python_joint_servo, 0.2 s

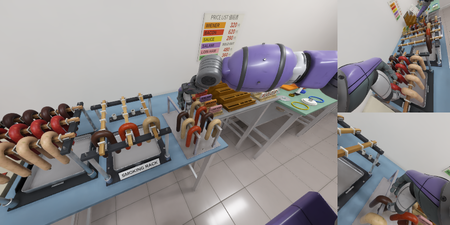R joints 138 64 -115 114 67 -60 58, 531 -252 991, -4 -1 -100, 100 1 -4, 30, tips 15 25 124, 24 69 126, 6 69 126, -10 40 66. L joints 129 75 -81 80 112 -81 -37, 508 404 1118, 0 0 -100, -71 71 0, 30, tips 15 -24 125, 24 -69 125, 6 -69 125, -10 -40 66. Torso joints 421. Base. Camera 169 -31 1312, 71 -28 -64, -37 -93 0
right.servo_j([2.413, 1.110, -2.007, 1.996, 1.168, -1.044, 1.005])
right.gripper.move(0.030)
right.move_thumb(0.015, 0.025, 0.124)
right.move_index(0.024, 0.069, 0.126)
right.move_middle(0.006, 0.069, 0.126)
right.move_ring(-0.010, 0.040, 0.066)
left.servo_j([2.251, 1.304, -1.417, 1.401, 1.962, -1.419, -0.640])
left.gripper.move(0.030)
left.move_thumb(0.015, -0.024, 0.125)
left.move_index(0.024, -0.069, 0.125)
left.move_middle(0.006, -0.069, 0.125)
left.move_ring(-0.010, -0.040, 0.066)
torso.move(0.421)
base.move(0.000, 0.000, 0.000)

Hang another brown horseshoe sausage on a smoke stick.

right.servo_j([2.395, 1.116, -2.009, 1.992, 1.164, -1.023, 1.002])
right.move_thumb(0.015, 0.024, 0.125)
right.move_index(0.024, 0.069, 0.125)
right.move_ring(-0.010, 0.040, 0.065)
